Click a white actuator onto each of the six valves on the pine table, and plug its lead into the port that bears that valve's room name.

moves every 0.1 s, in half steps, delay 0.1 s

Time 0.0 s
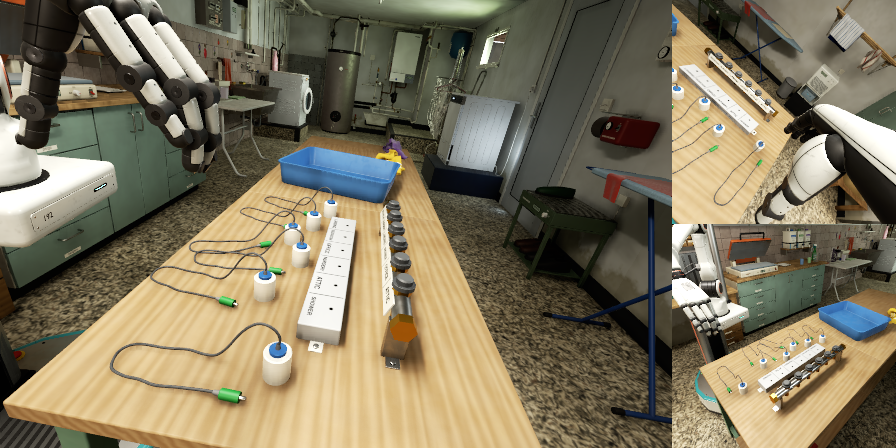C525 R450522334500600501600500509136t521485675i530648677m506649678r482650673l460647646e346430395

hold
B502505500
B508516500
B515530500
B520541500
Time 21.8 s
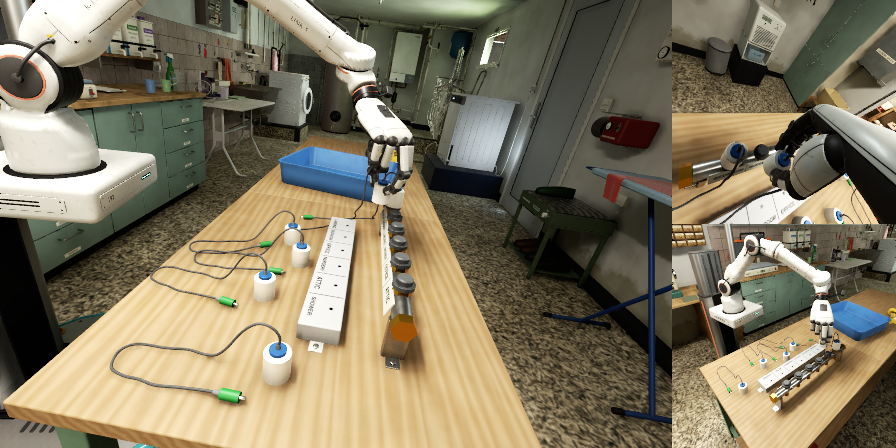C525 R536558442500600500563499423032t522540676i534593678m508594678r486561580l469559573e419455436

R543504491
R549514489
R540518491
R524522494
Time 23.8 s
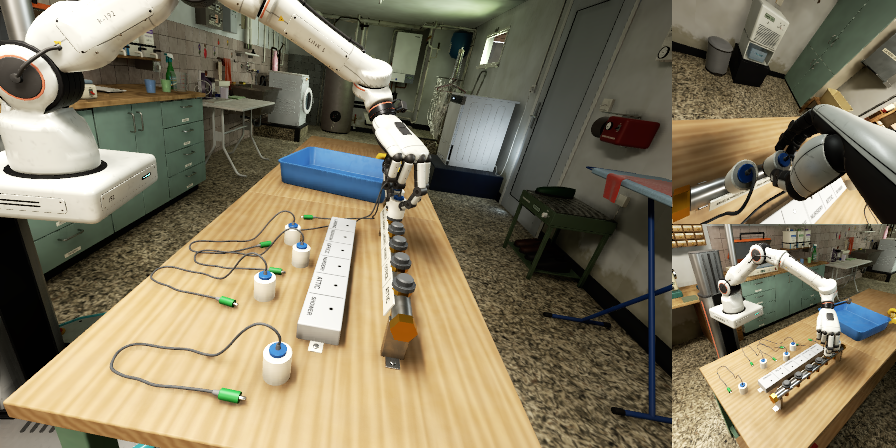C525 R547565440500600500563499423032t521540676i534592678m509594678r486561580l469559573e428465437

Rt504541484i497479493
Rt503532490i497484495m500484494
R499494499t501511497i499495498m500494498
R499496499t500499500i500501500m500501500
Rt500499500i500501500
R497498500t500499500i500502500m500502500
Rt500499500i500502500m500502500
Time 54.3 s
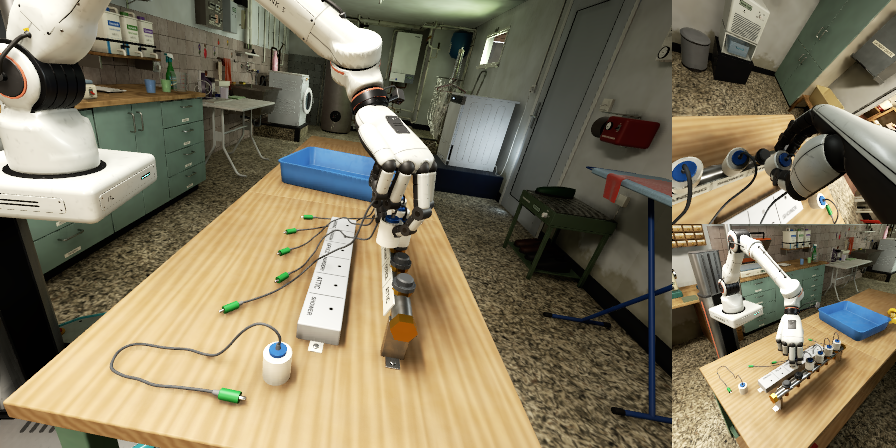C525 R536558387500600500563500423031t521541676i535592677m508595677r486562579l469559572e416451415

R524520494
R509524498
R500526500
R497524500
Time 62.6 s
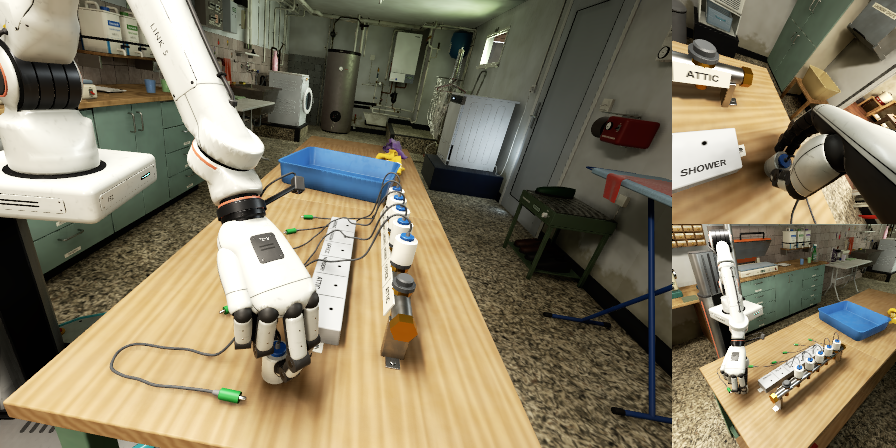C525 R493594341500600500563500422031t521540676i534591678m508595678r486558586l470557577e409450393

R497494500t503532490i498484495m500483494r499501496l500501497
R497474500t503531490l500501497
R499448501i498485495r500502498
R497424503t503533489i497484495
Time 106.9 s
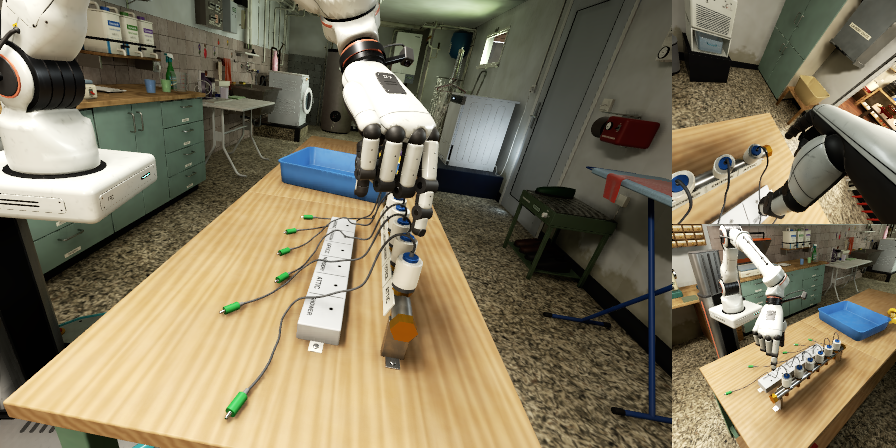C525 R526543367503600505547503412079t522498676i522636679m509562606r486557594l470555585e407445409

R460526474509560498500t500514500i500489500
R459530472507560499500t500513500i500487500
R459534472504560502500t500510498i499487500
R458538471501560501500t500509494i499488495
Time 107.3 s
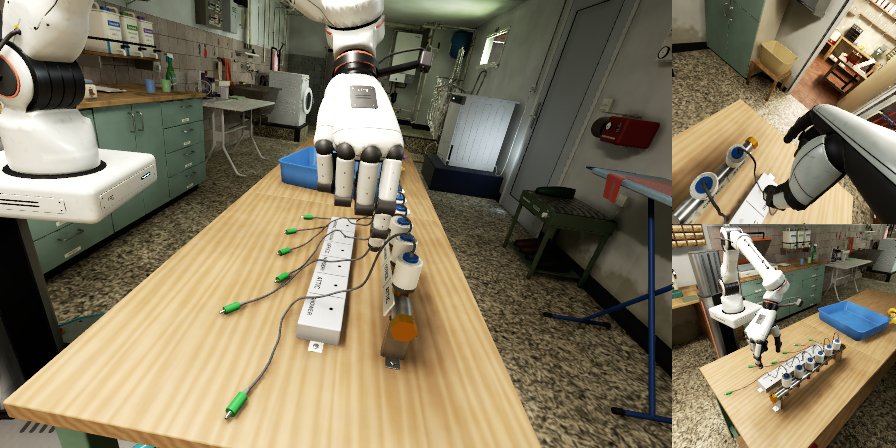C525 R519548362509599509505509401056t521515677i522622678m509562606r486557594l470555585e410447408

R459540469499560501500t500509487i500488486
R458542471497560500500t500508485i502488479
R459544472494562500500t500503492i502490485
R461542471491560502500t502506491i502490493
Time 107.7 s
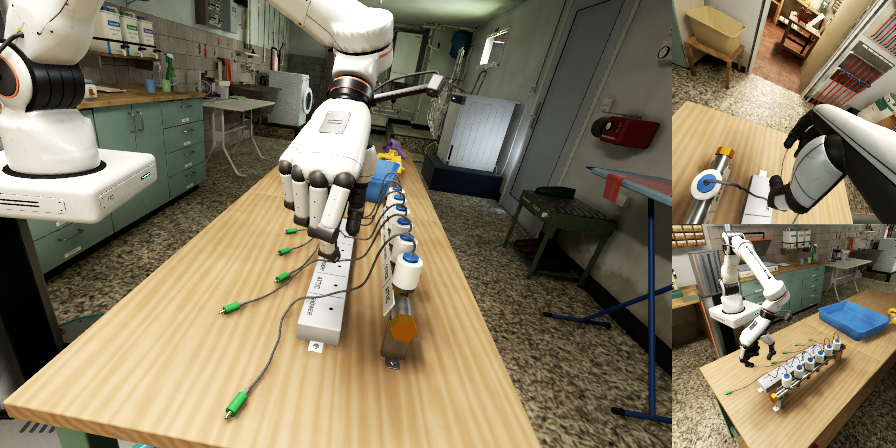C525 R511557355513599505460509409034t522528664i522603663m509562606r486557594l470555585e416452405

R461544471489560502500t502510494i500497499
R462546472487558501500t502511495i501495500
R462546472484558501500t500505499i501493497m500500498r500500499l500500499
R463546471483558502500t499495499i500498500m499500500r499500500l501500500
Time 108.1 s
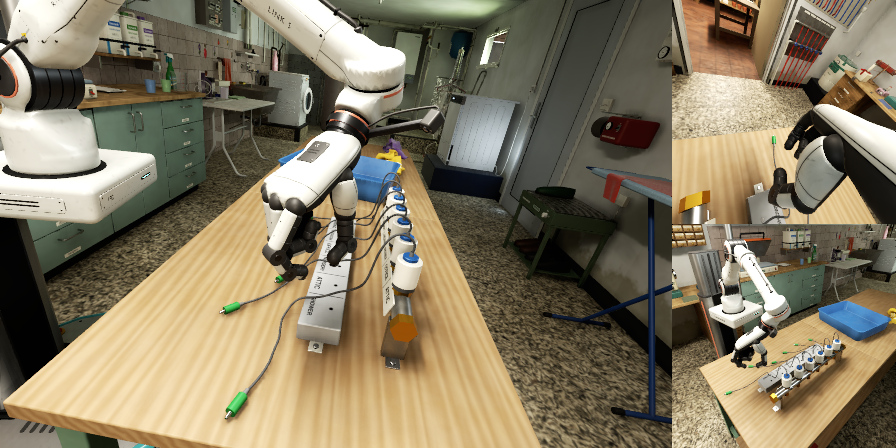C525 R502566348512599491424503435020t524538655i524596657m509562605r486557594l470555585e424460402

R465548472482556500500t500499499i500499500m500500501l501500500
R465548472479556500500t501504498i501497500m500500501
R465548472479556500500t502517495i503486494m500500497r500501497l500501497
R468548473476556500500t501501500i500499500m500500501r501500500l499500500
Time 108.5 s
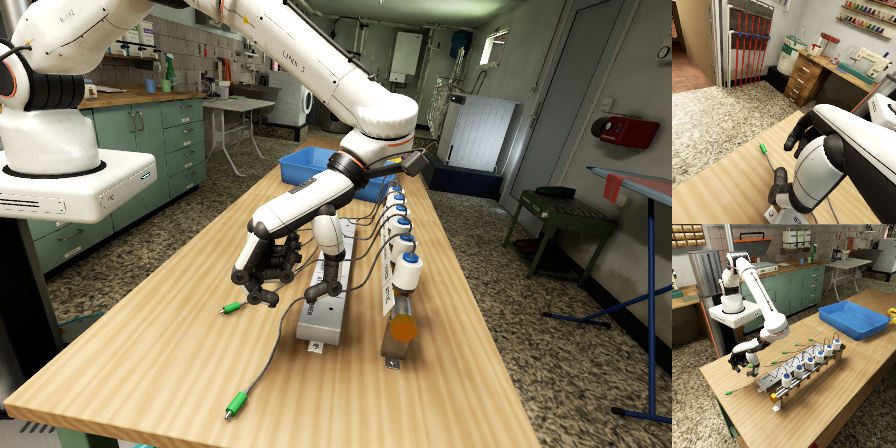C525 R494577341504596473404497474017t524538654i525592656m509562605r485557594l470555585e432473397

R470550473475554499500t500498502i499505502m500500501l500500501
R473548476476550497500r500500502
R477544477479544497500
R484534485482534498500
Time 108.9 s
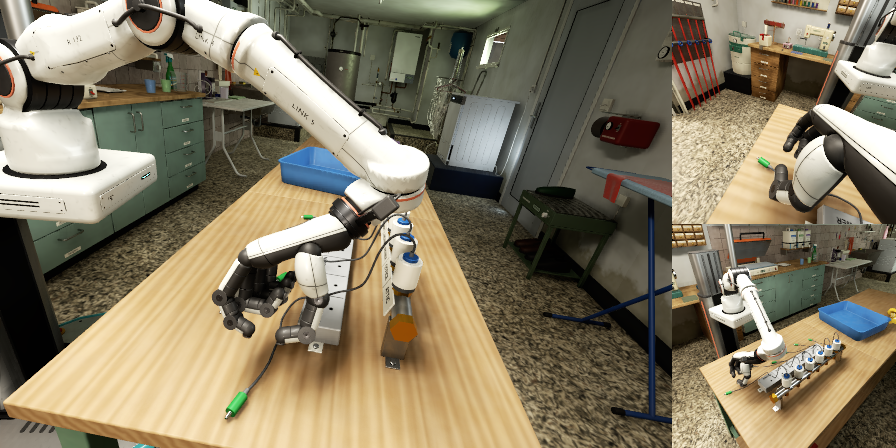C525 R487588333488589455402497520014t525541655i525592656m509562605r486557594l470556585e439493390

R489526488487524498500
R496510496493510498500
R497502500
hold
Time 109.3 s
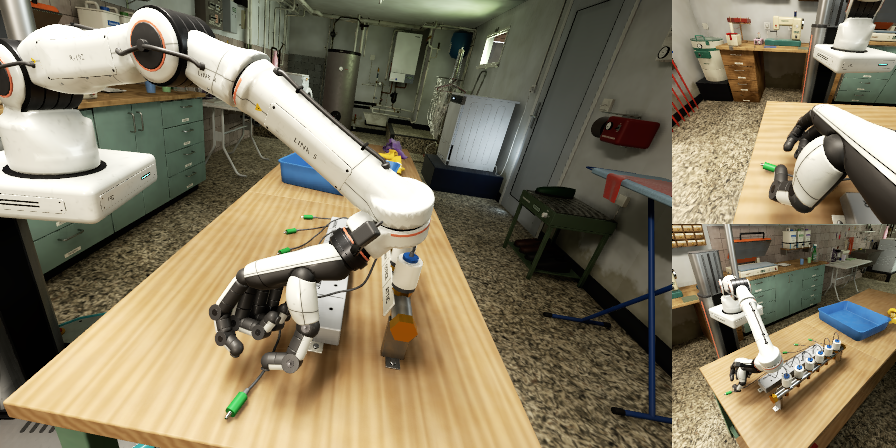C525 R485593331482585450406500535015t524541655i525592656m509562605r486557594l470556585e440499388

hold
hold
R496516490500502500500
R495536480
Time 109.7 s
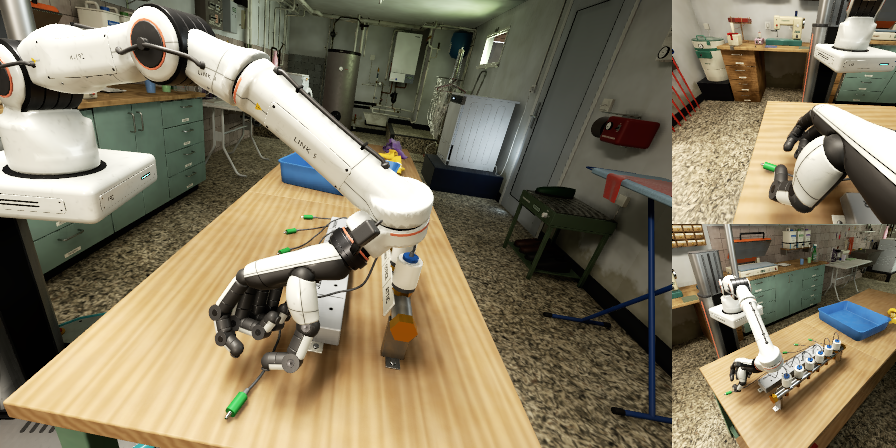C525 R485593331482585450406500534015t524541655i525592656m509562605r486557594l470556585e440499388

R494546476500502500500
R494540478
R494532484
R496524490
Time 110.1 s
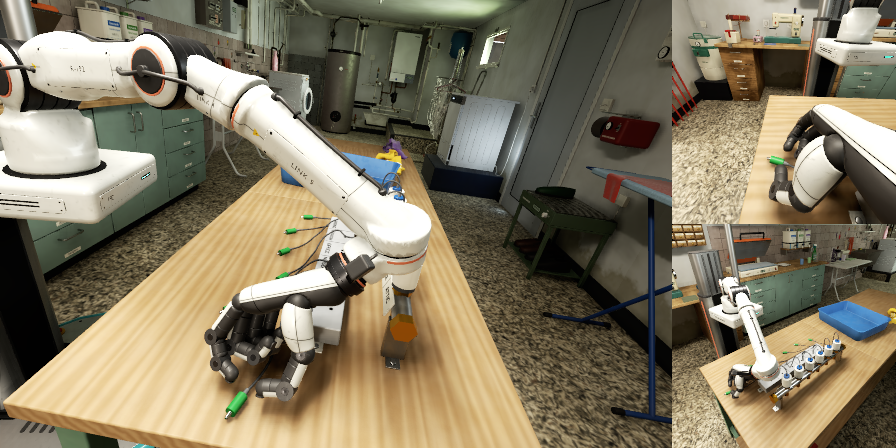C525 R483603326481585450407500536015t524541655i525592656m509562605r486557594l470556585e440509385

R497512494
hold
R499496501
hold
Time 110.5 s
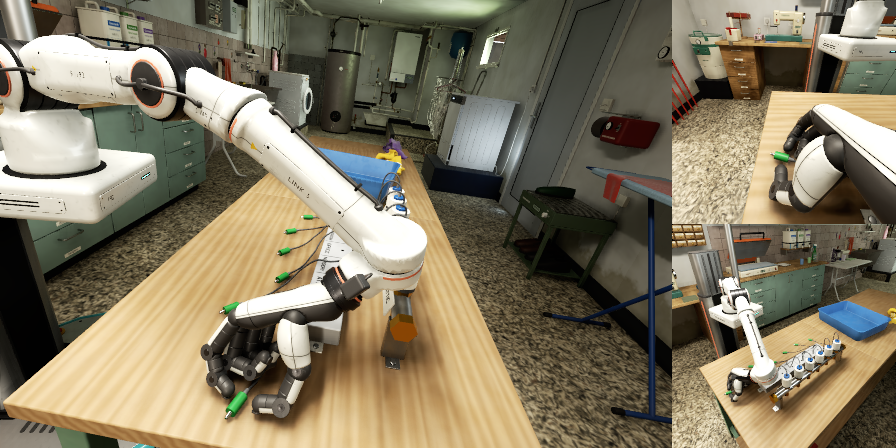C525 R483605325481585450407500536015t524541655i525592656m509562605r486557594l470556585e440511384

hold
hold
Rt500507500i500495500
hold
Ri500495500
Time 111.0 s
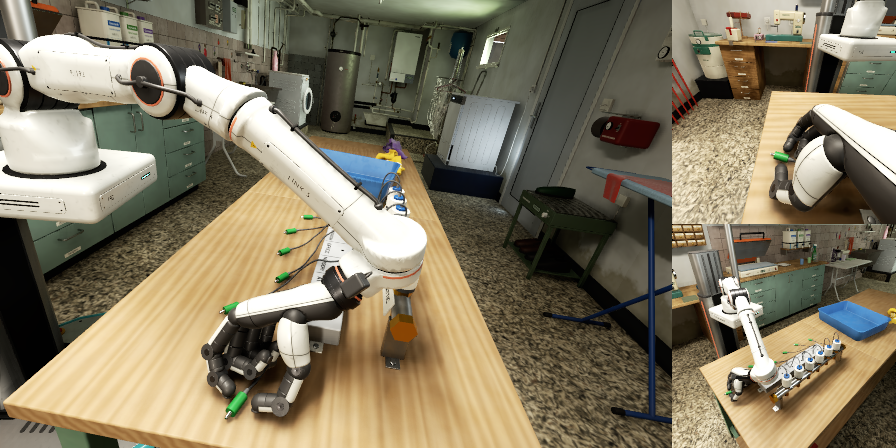C525 R483605325481585450406500535010t524544655i525590657m509562605r486557594l470556585e440511384

Ri500495500
Ri501495500
Rt500502500i501495500
Rt500503500i501495500
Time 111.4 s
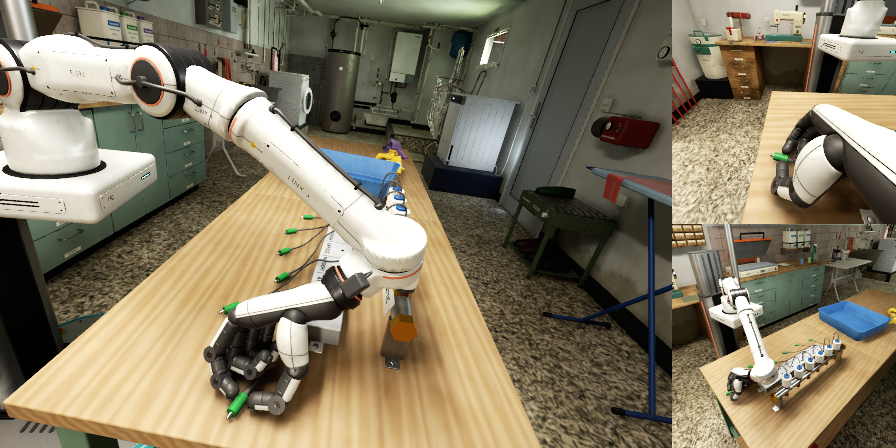C525 R483605325481585450406500535003t525548655i526584657m509562605r486557594l470556585e440510384

Rt500504500i500495500
Rt500504500i500495500
Rt500499499i500499499
Rt501503497i501496497m500500499r500500499l500500499
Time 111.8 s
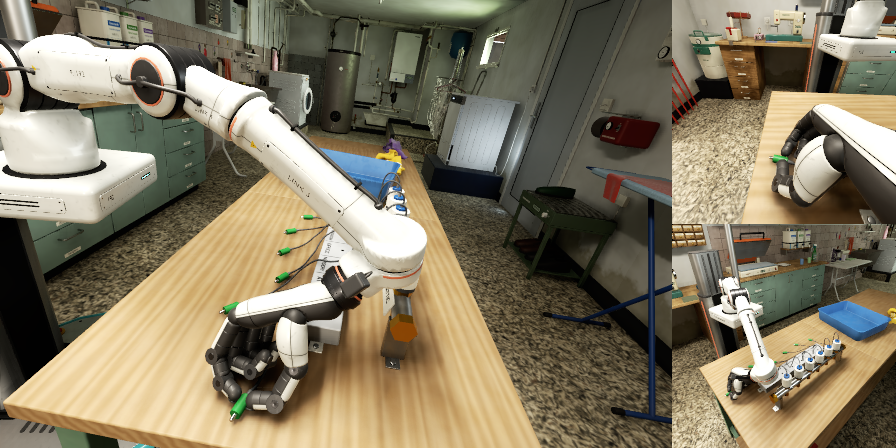C525 R483605325481585450406500535000t524550656i526580658m509562605r486557594l470556585e440510384

Rt501507496i502492495m500500496r500500496l501500496
Rt501511495i502490495m500500495
Rm500500495r500500496l501501496
R499496501i501490495m500500495r500500496l501501496
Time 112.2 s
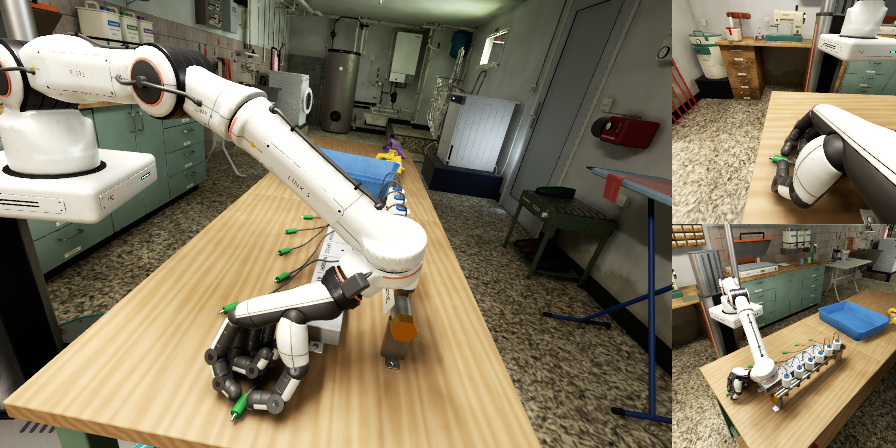C525 R483605325481585450406500535000t525550655i527580657m509562601r486557590l470556581e440511384

R499492501m500500496r500500496
R499486501m500500496r500501496l500501497
R499480501m500500496r500501496l500501497
R497472500m500500496r500501496l500501497
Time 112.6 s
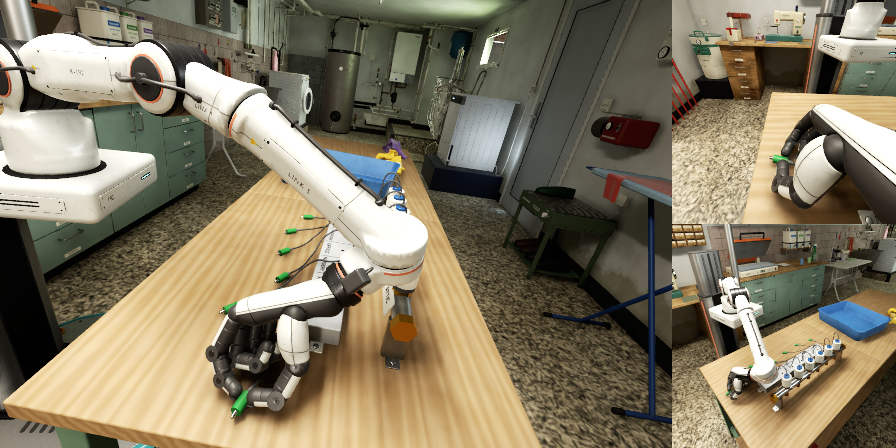C525 R483603325481585450406500535000t524550655i526580657m509562595r486557585l470557577e440509384

R497466500m500500496r500501496l500501497
R497470503
R497484503500502500500m500501497r499502498l500501498
hold
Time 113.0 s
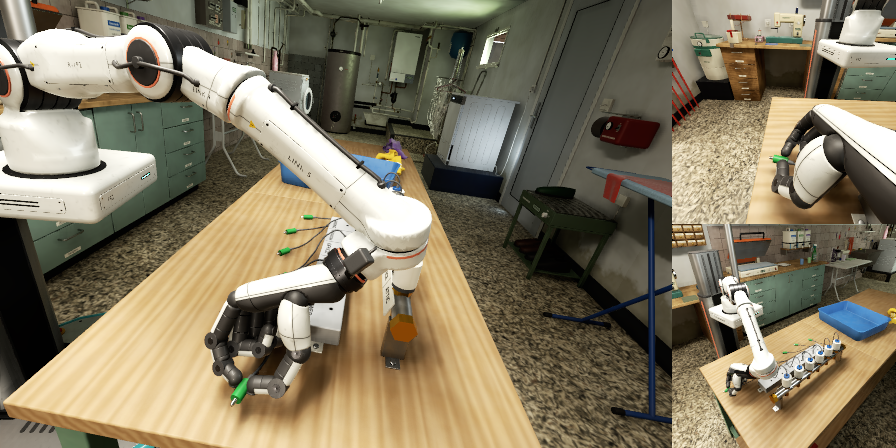C525 R483598325482585450406500535000t524550655i526580657m509562591r486558581l469559573e440505385

hold
Rm500501500r500502499
R498490504506502495500t502516493i503485492
R500478508516504488500t502519491i503483490
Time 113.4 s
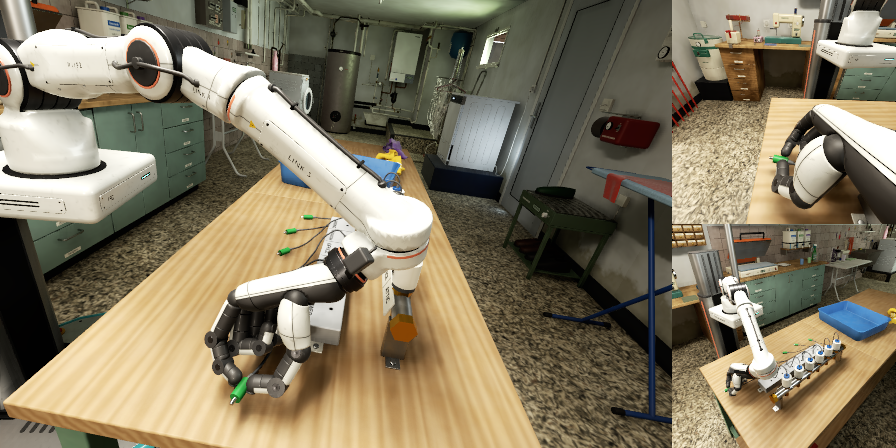C525 R483598325481585451407500536000t524550655i526580657m509563589r486561580l469559573e440505385

R501466516530508479500i504482489
R504464526541510471500t502520490i504481489
R508464536546512464500
R509468543547514463500
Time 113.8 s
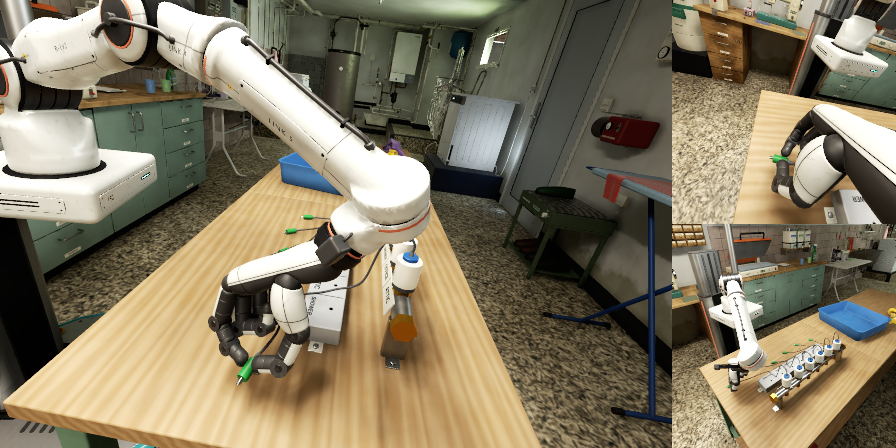C525 R486591332498597477411508544000t525550655i526580657m509564589r486561580l469559572e433489380

R507472547548516460500
R510476550548518460500
R510476553545520460500
R511480554543522459500
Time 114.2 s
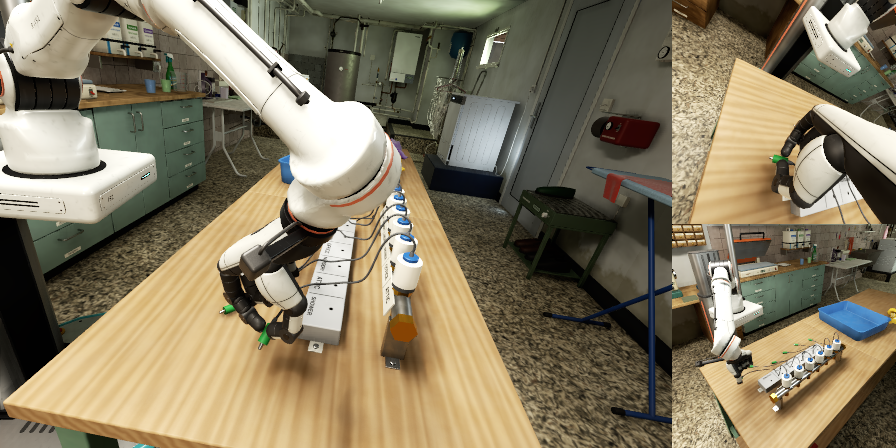C525 R490586344525597508421515560000t524550655i526580657m509564589r486561580l469559572e423476375

R511482554542526460500
R511484557542530463500
R512484559539534463500
R515486562537538464500
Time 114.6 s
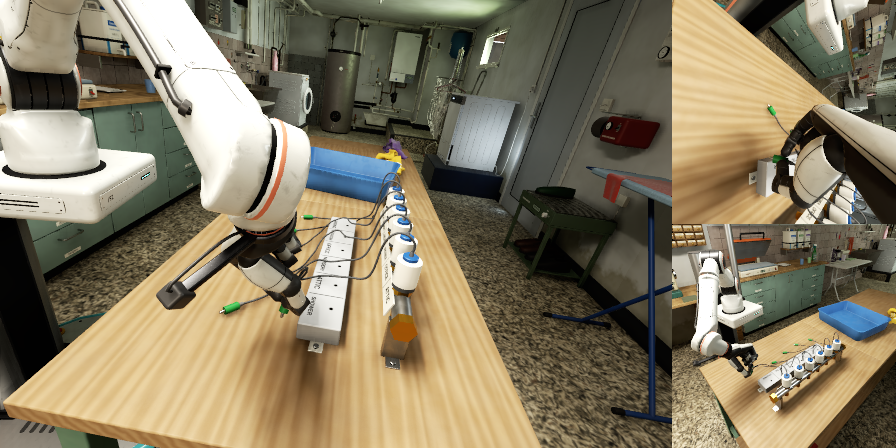C525 R495582357554580525442514580000t524550656i526580657m509564589r486561580l469559572e414467372

R515488565534542467500
R517490568533544471500
R520490571528548475500
R521492572522550480500
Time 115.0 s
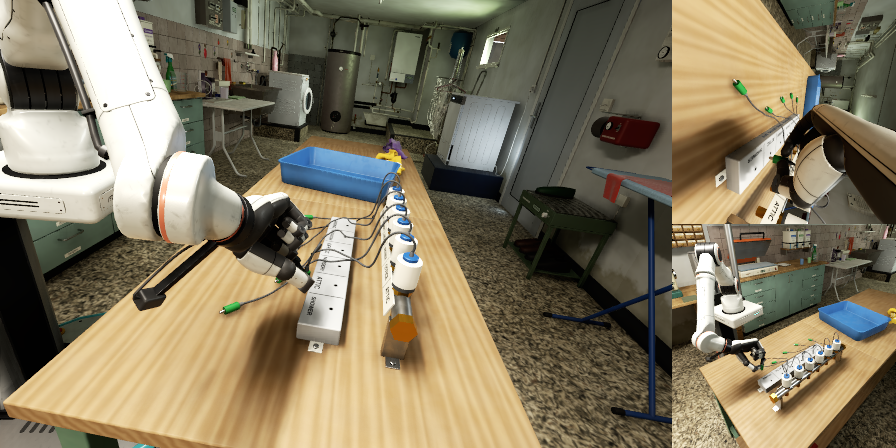C525 R501579371577561519475503597000t524550656i526579657m509564589r486561580l469559572e409460374

R526496574518548484500
R527500570511546488500
R529506565506544492500
R528512550502534496500
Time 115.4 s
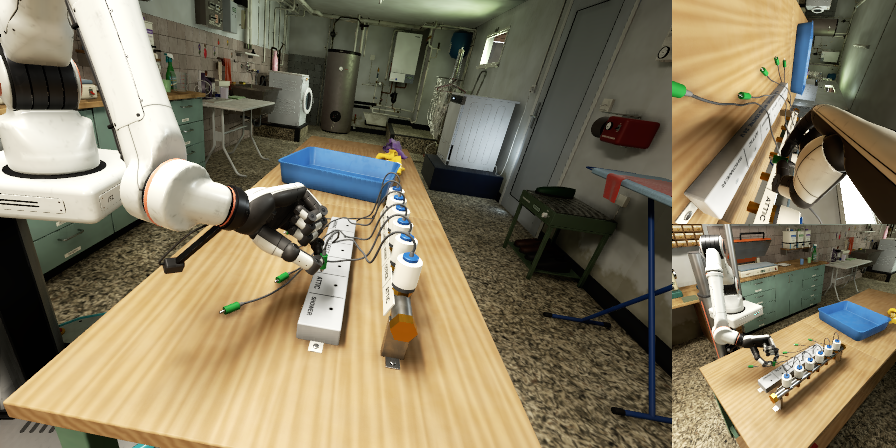C525 R508579384584554494510495599000t524550656i526579657m509564589r486561580l469559572e408453384

R525516531499524499500
R515510516499514499500
R504504507
hold
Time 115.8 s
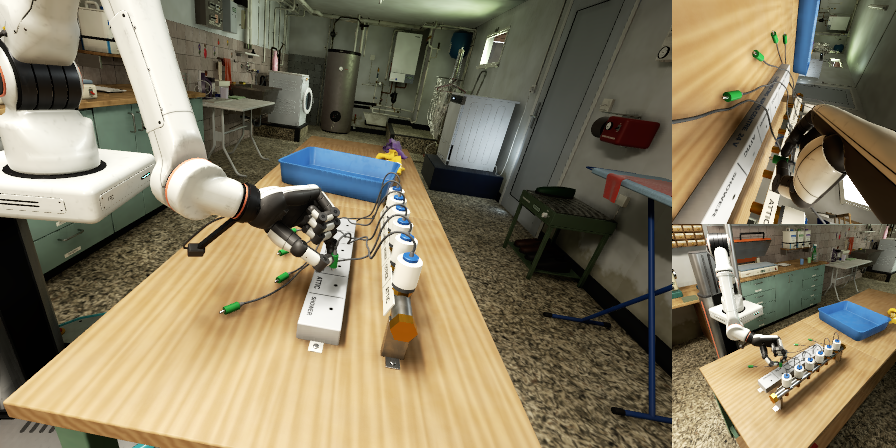C525 R511582387583553483522496597000t524550656i526579657m509564589r486561580l469559572e411453388

hold
R499498501
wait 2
R507514502501500499500
R514530504503500500500
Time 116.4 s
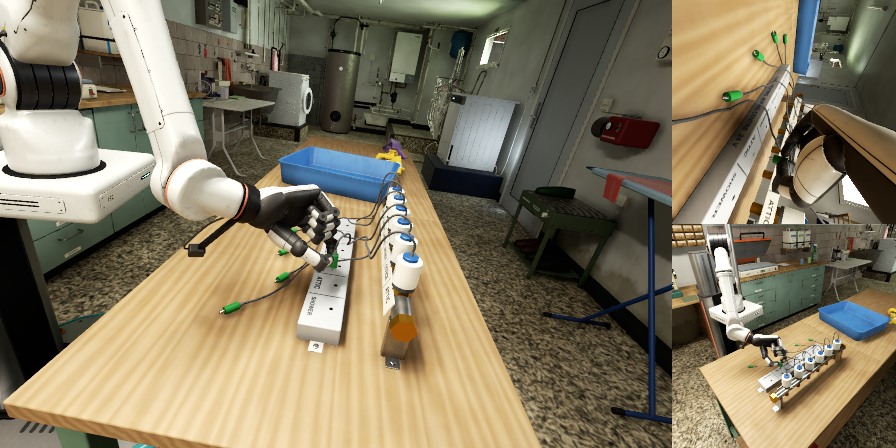C525 R511582387583553484522496598000t524550656i526579657m509564589r486561580l469559572e411453388

R513536502
R506530500
R499520501
R499514501
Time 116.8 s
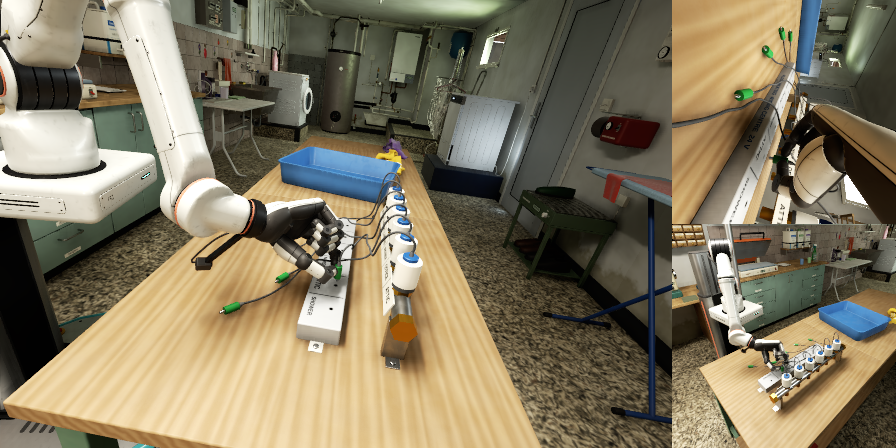C525 R514589388583554485522494597000t524550656i526579657m509564589r486561580l469559572e416459386

R499512501
R499512501
hold
hold
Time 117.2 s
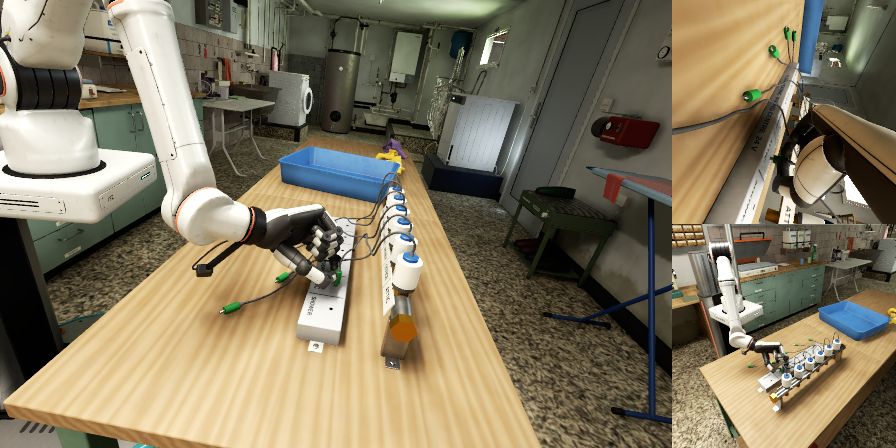C525 R514591388583553484522494597000t523550655i526580657m509564589r486561580l469559572e418461385

hold
R496502498503500500500t505524487i504478486
R496504498504500499500t506529483i506473482
R496512498t506530482i505472481
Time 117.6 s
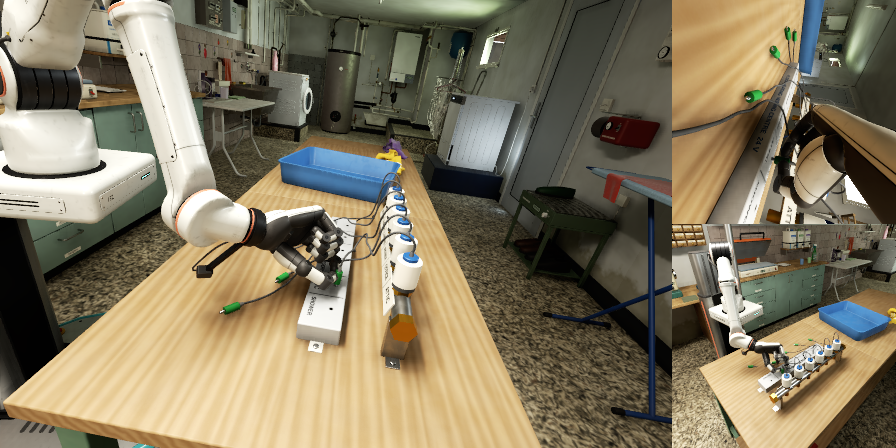C525 R514592388583554485522493597000t522551655i527579657m509564589r486561580l469559572e418461385

R497516500t507530482i505472481
R497518500
R499516499t509530482
R499512499
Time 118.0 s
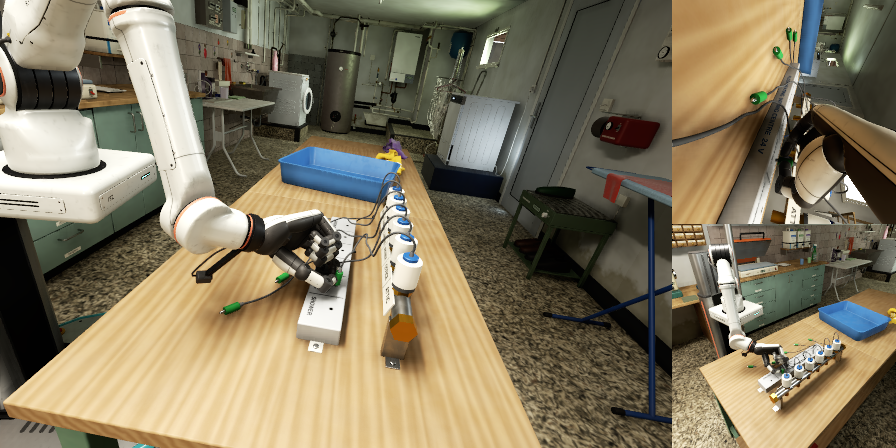C525 R514594388583553486522492597000t519551655i526580657m509564589r486561580l469559572e419463384

R497506500
R497500500
R497496500
R497496500
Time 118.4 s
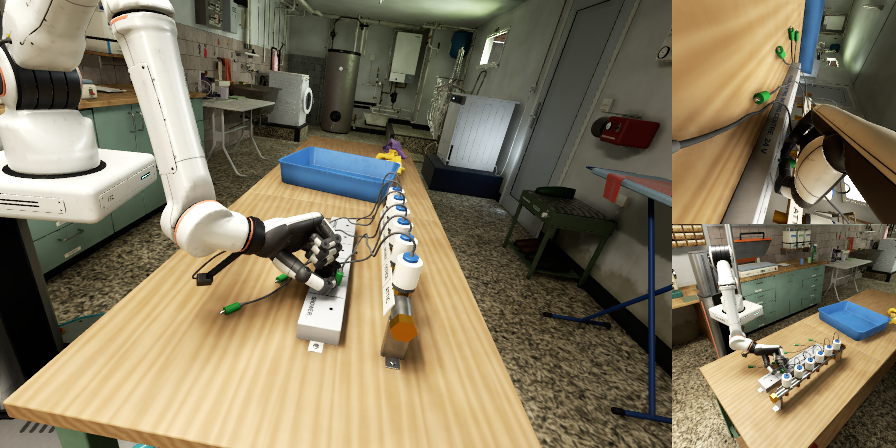C525 R514595388583553485522492597000t520551655i526580657m509564589r486561580l469559572e419464384

hold
R497498500
hold
hold
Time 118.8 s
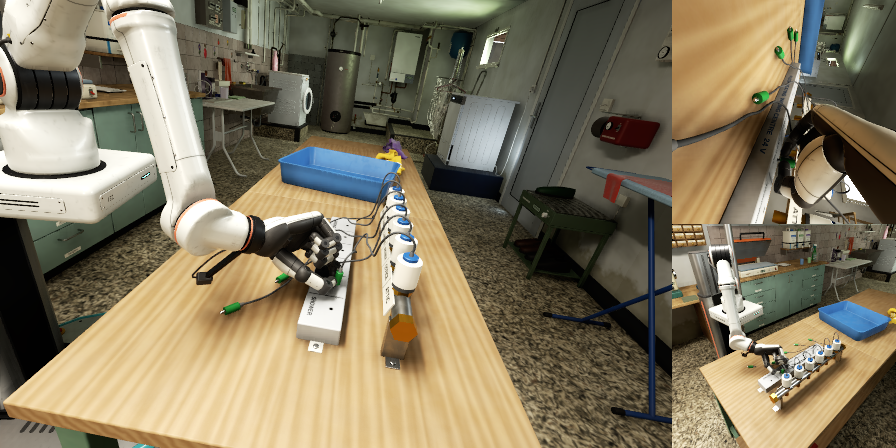C525 R514595388583553486522492597000t521551655i526580658m509564589r486561580l469559572e419463384

hold
hold
hold
R497500500504500499500
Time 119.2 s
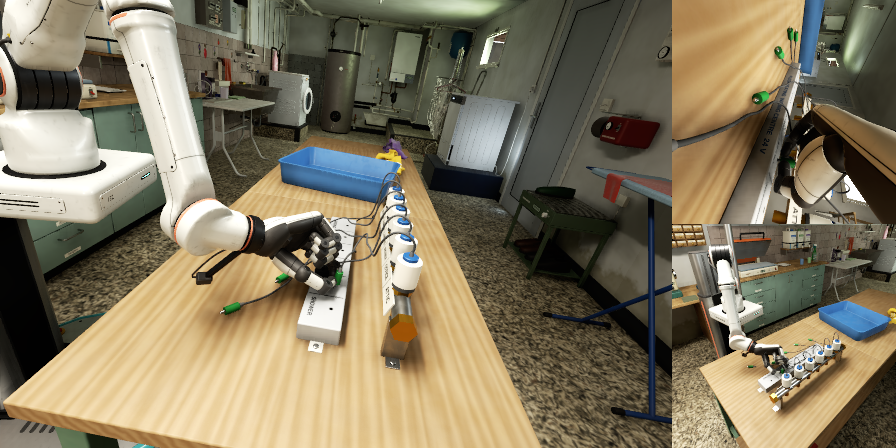C525 R514595388583553485522492597000t521551655i526580658m509564589r486561580l469559572e419463384

R496502498509500498500
R496506498
R496510501
R496514501
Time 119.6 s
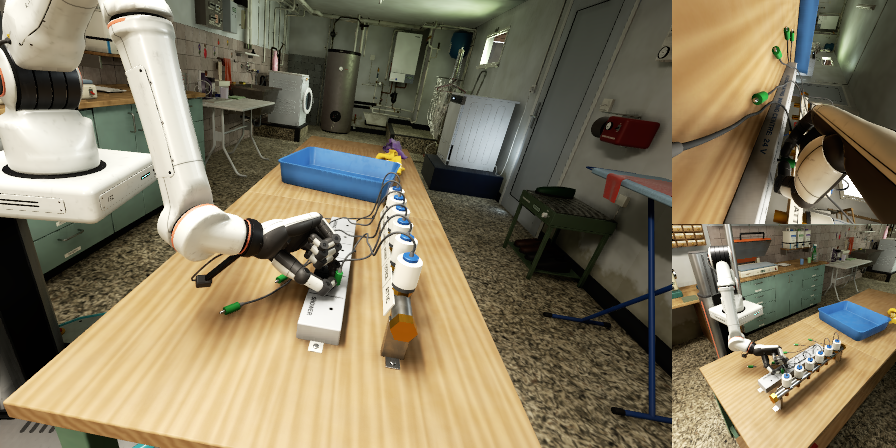C525 R514595387584553487522488597000t521551655i526580658m509564589r486561580l469559572e420465382

R496516501
hold
R497512500
hold
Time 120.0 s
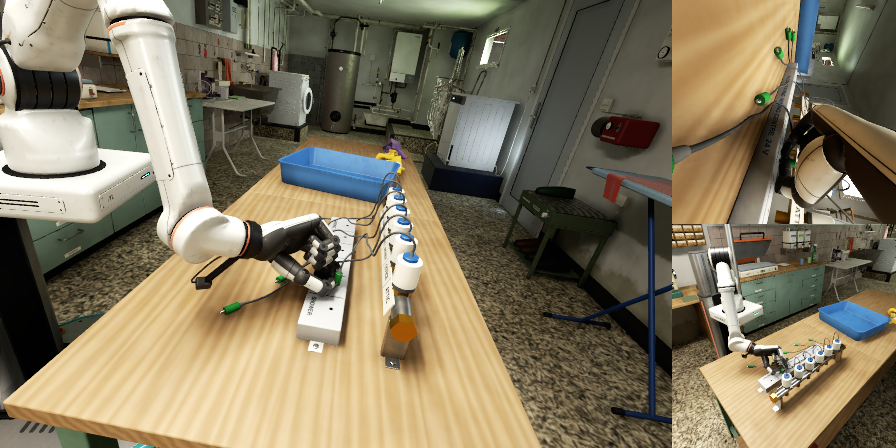C525 R514595387584553487522488597000t520551655i526580658m509564589r486561580l469559572e420466382

R499512501
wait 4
R497508500
R497504500
hold
hold
hold
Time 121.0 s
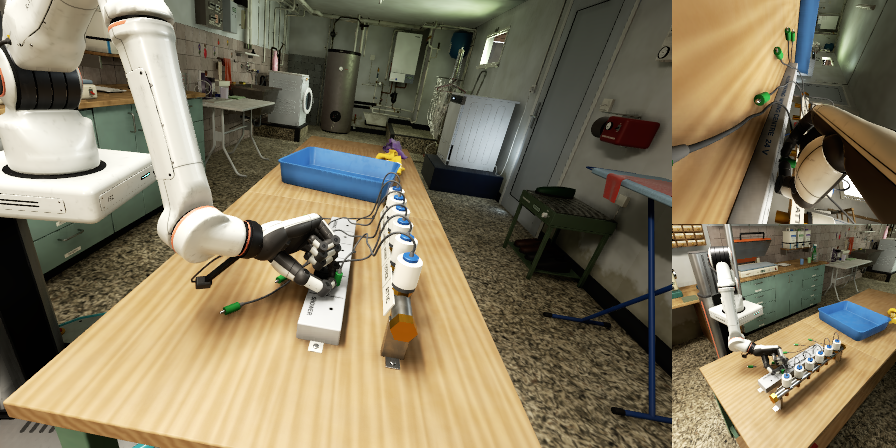C525 R514595387584553488522488597000t520551655i526580658m509564589r486561580l469559572e420465382

R497500500t508528484i505474482m500500501r499500501l500500501
R497498500t506515492i502487491m500499507r500498506l502497503
Rt504499498i499504497m500501510r500496512l501498506
R499496501t504493500i498510499m500499513r500498507l501498506
R500490500t504492500i499511500l500499505
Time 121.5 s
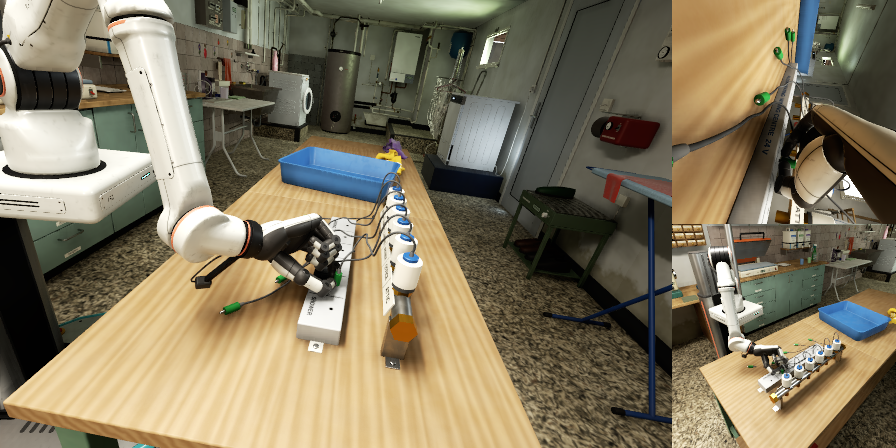C525 R514595387584553487522488597000t523551654i526581655m509563598r486558588l470557577e420465382

R504484499i499507501m500498506r500500503
R504480496t500498500i500502500m500500502r500500503l500500502
R504482496i500499500r500500503l500500503
R501488499r500499502
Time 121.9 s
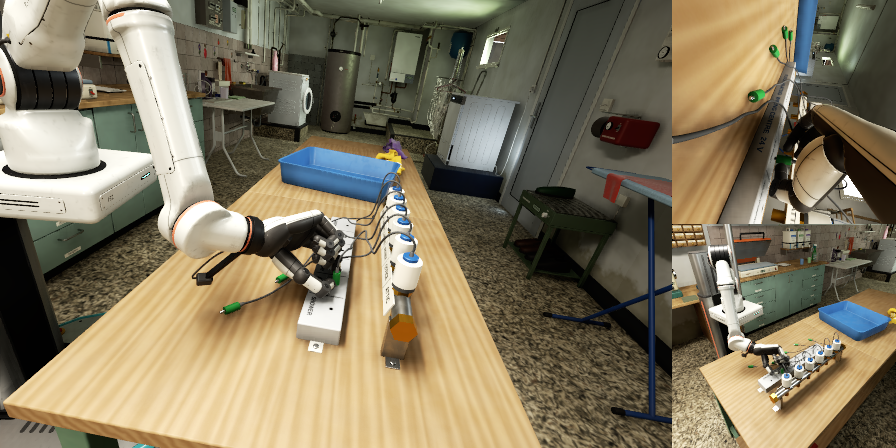C525 R515592387584553487522489597012t525543655i525590656m509562605r486558592l469556581e418463383

Rr500499502l501500502
Rl501500502
Rt500503500i500498500
Rt500505500i500495500
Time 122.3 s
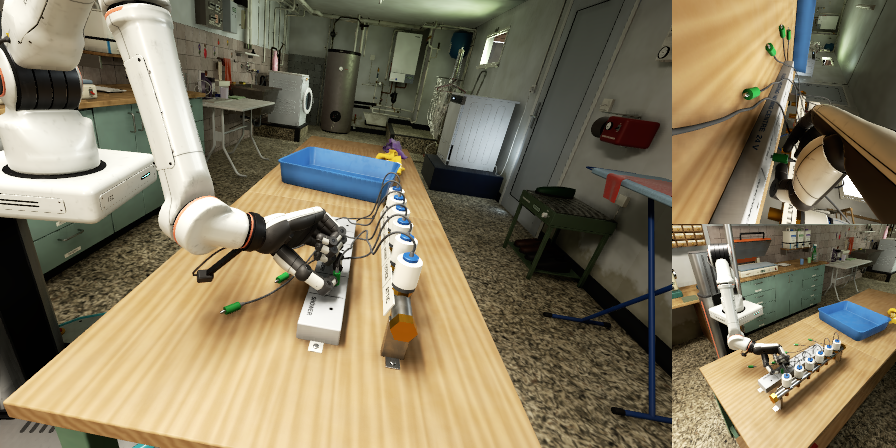C525 R515591387584553488522488597010t524544655i525589656m509562605r486557594l470556585e418463383

hold
Rt500503500i501495500
Rt500502500i501495500
Rt500502500i501495500
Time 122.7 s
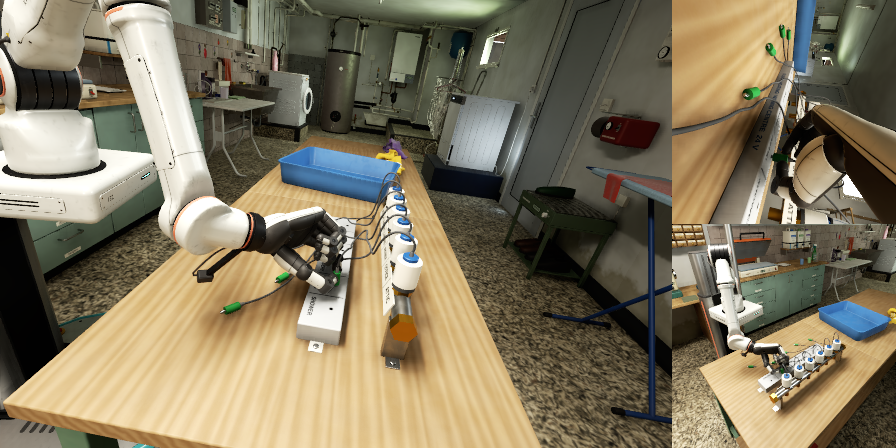C525 R515591387584553488522488597003t525548655i526584657m509562605r486557594l470556585e418463383

Rt500503500i500495500
Rt500500499i500499499
Rt501506496i501494496m500500498r500501498l500500498
Rt502513493i503488493m500499495r500500496l501500496
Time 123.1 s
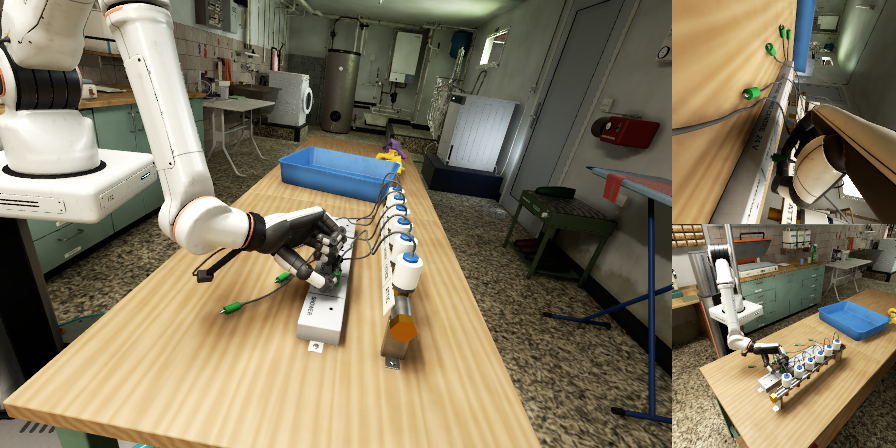C525 R515591387584553488522488597001t524549655i526581657m509562605r486557594l470556585e418463383

Rt502518491i503484491r500500496
Rt502516492m500500495r500500496l501501496
Rt502518492i503484492m500500495r500500496l501501496
Ri503484492r500500496
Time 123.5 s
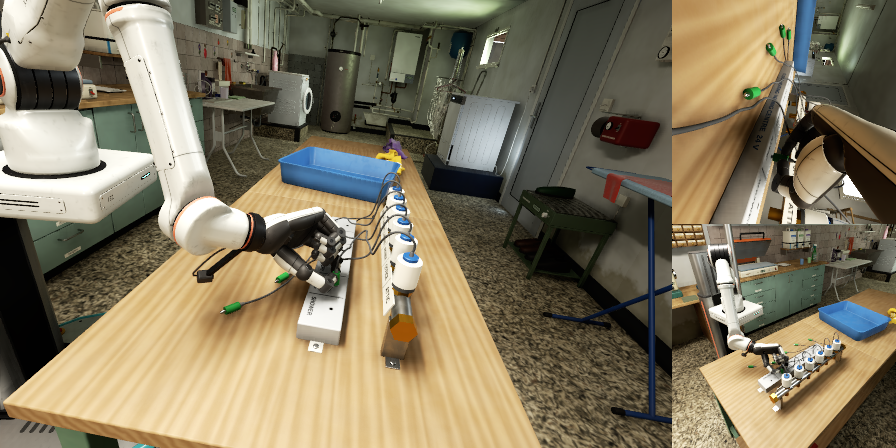C525 R515591387584553487522488597000t525551654i526579655m509562599r486557589l470556580e418463383

Rm500500496r500501496l500501497
Ri500483490m500500496r500501496l500501497
hold
Rm500501496r499501496l500501497
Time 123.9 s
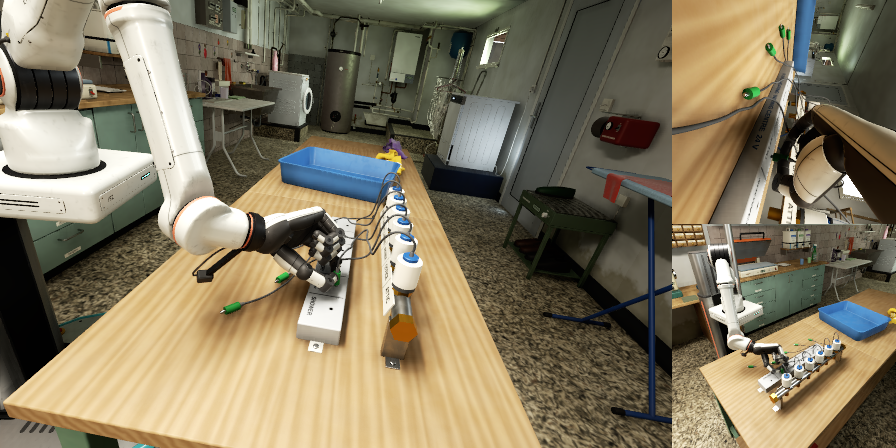C525 R515591387584553488522488597000t525552654i532580657m509562593r486558584l470558576e418463383

hold
hold
Rt505516491i492484489m500502498r500502498l500501499
R499500496
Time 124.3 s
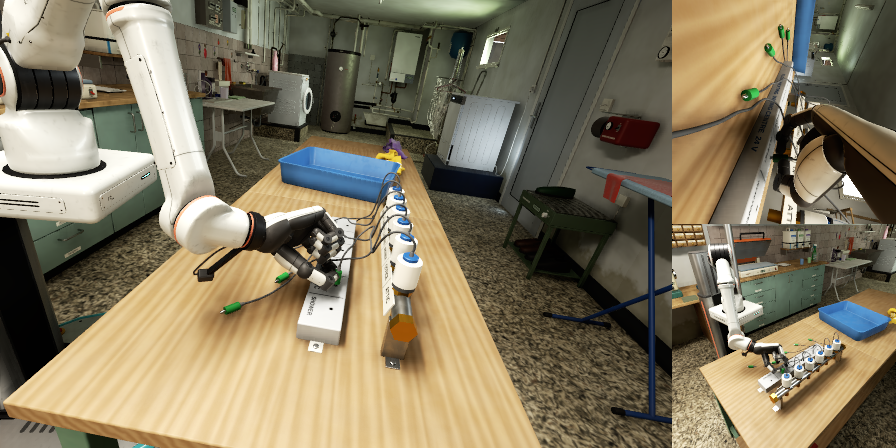C525 R515591387584553488522488597000t523553654i535579657m509563590r486559580l469559573e418463383

hold
Rt502513494i500488494r499502499
hold
Rt500499503i499501504m499497517r500497514l501496512
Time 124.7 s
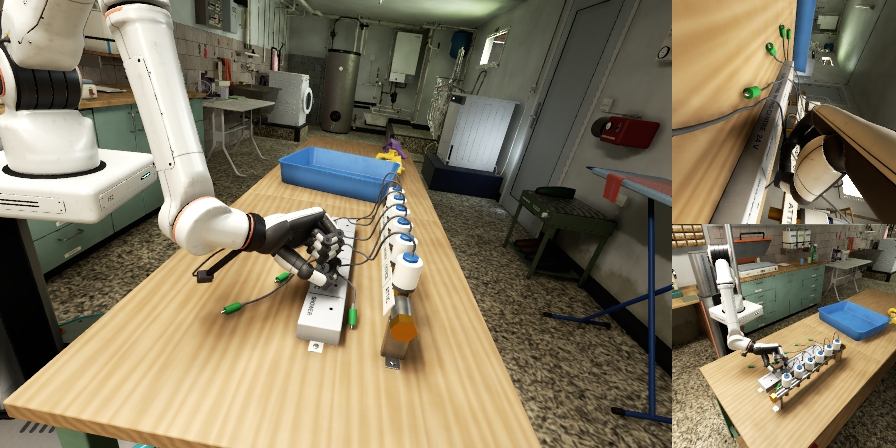C525 R515591387584553488522488597000t524558652i527573653m509564589r486561579l469560572e418463383

Rt501501502i500500503
Rt501502502i500498502
Rt501504500i500496499
Rt501499500i499504500r500500501
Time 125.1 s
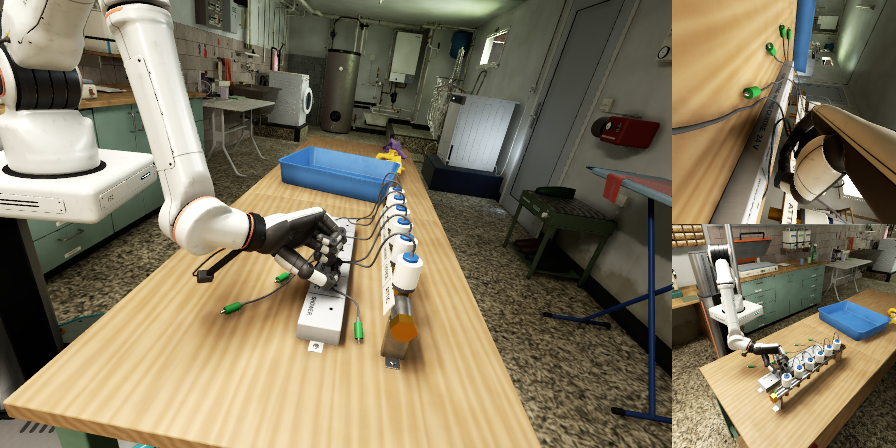C525 R515591387584553487522488597000t523557655i527574657m509561605r486557593l469556584e418463383

R506498492498498507500t501493499i499509499
R512498481496494514500t501488499i498514499
R522496470495492521500t500489500i498512500
R525496465494492524500i499507500
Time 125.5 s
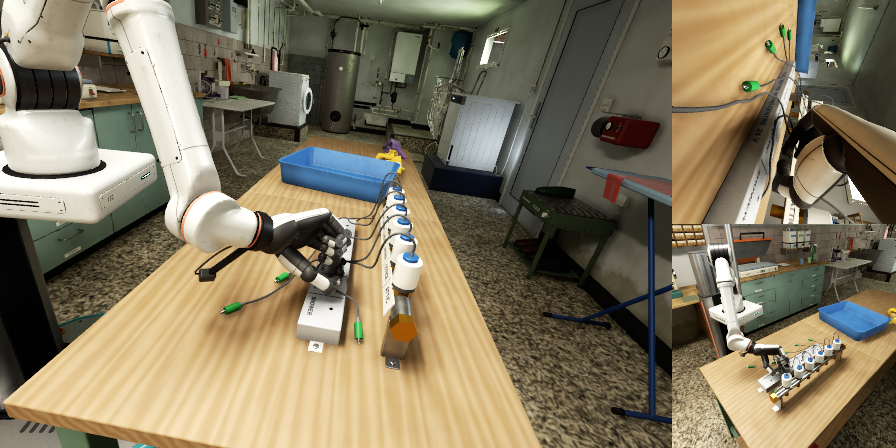C525 R518592383579560489519493598007t524546655i525587656m509562606r486557594l470556584e418462383

R529496463493492525500
R526502466494492524500
R521510476496494517500
R515520487497498508500
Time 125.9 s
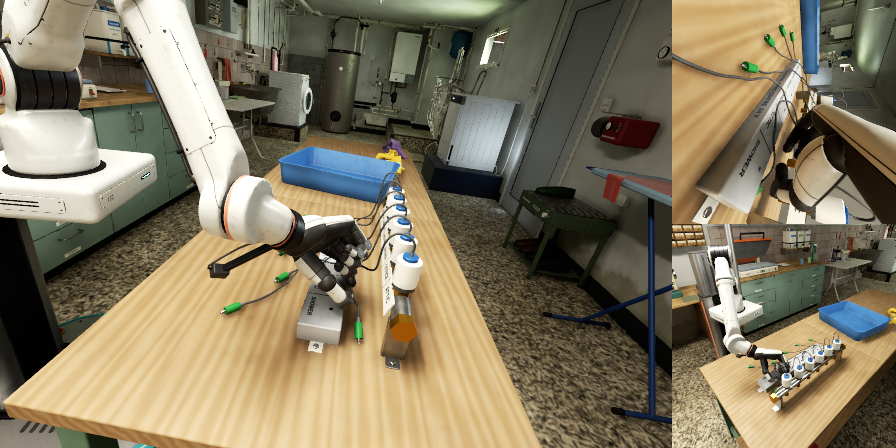C525 R523593377570571491514499599010t524544655i525589656m509562606r486557594l470556584e419464382

R510524496
R506520500
R501510501500500500500
hold
